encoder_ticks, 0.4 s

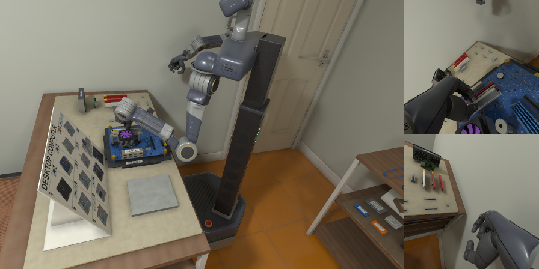R joints 64 94 -89 128 59 -74 70, 422 -193 183, 0 0 -100, 100 0 0, 9, tips 17 30 107, 18 65 108, 7 43 74, -10 41 66, -21 39 59. L joints 86 26 -52 106 64 -99 -58, 393 321 75, 10 -6 -99, -67 73 -11, 0, tips 15 -39 123, 23 -54 125, 6 -53 125, -10 -43 56, -22 -42 51. Torso joints 539. Base. Camera -254 1107 797, 26 -77 -58, -90 -41 14
2774,3113,1038,3506,2721,1209,2843,9,17,30,107,18,65,108,7,43,74,-10,41,66,-21,39,59,3023,2342,1452,3249,2776,924,1390,0,15,-39,123,23,-54,125,6,-53,125,-10,-43,56,-22,-42,51,539,0,0,2048

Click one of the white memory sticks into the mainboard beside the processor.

2774,3113,1038,3506,2721,1209,2843,9,17,30,107,18,65,108,7,43,74,-10,41,66,-22,39,58,3015,2350,1454,3232,2784,919,1399,0,22,-84,92,17,-27,110,4,-27,107,-10,-43,56,-22,-42,51,539,0,0,2048
